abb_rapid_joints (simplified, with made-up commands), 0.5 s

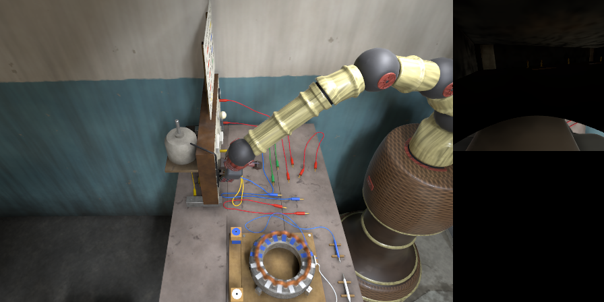R joints -14 44 19 64 -35 52 33, 804 59 83, 21 -41 -89, -1 -91 42, 21. Torso joints 231. Base. Camera 763 782 984, 3 -68 -73, -100 -1 -3
MoveAbsJ [-13.5,44.1,18.7,63.9,-34.8,51.8,33.3], v10, fine, tool0;
g_MoveTo 20.5;
Set_torso [231.4];
Set_base [0.0,0.0,0.0];

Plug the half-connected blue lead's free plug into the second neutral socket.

MoveAbsJ [-13.6,44.0,18.7,64.0,-34.7,52.0,33.2], v10, fine, tool0;
g_MoveTo 22.4;
Set_base [-0.2,0.0,0.0];
